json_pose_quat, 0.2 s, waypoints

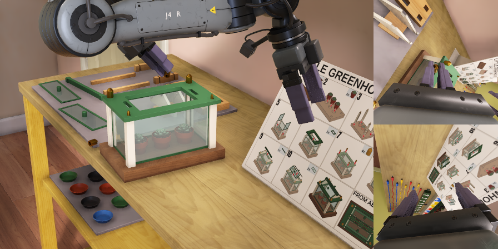R 405 -304 261, 32 -22 -92, 56 83 0, 94. L 211 169 184, 65 -16 -74, 56 -56 61, 14. Base. Camera -17 -1251 688, 18 89 -42, 98 -20 0
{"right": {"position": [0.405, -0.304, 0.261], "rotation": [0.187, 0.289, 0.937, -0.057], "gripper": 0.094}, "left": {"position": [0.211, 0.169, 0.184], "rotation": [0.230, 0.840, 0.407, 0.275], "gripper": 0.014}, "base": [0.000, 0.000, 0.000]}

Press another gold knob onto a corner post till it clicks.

{"right": {"position": [0.406, -0.304, 0.261]}, "left": {"position": [0.224, 0.147, 0.205], "rotation": [0.233, 0.861, 0.290, 0.345], "gripper": 0.000}}
